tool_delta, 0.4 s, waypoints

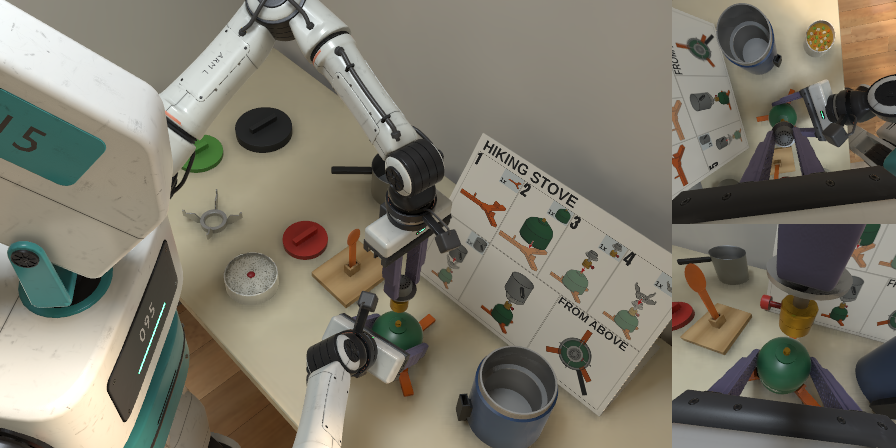R 104 1134 681, 43 70 57, 80 0 -60, 89. L 102 965 676, 0 100 0, -76 0 -64, 34. Base. Camera 1976, 0 77 64, 100 0 0

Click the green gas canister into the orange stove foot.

R491500507499497500487 L500498501500500500488 B500500500
